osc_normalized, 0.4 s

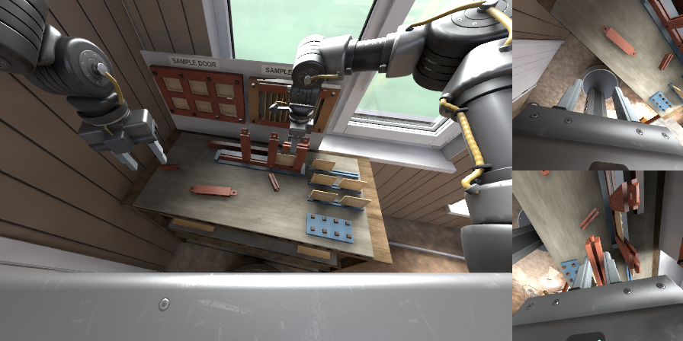R 555 -136 255, -3 -2 -100, 97 -24 -2, 21. L 379 260 389, 0 0 -100, 29 -96 0, 56. Base. Head 0 54. Camera 123 0 708, 58 0 -81, 0 -100 0

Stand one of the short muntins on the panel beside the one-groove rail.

[0.385, 0.031, 0.075, 0.025, -0.025, 0.025, 1.00, 0.000, 0.000, 0.000, 0.000, 0.000, 0.000, -0.03, 0.000, 0.000, 0.000, 0.000, 0.000]
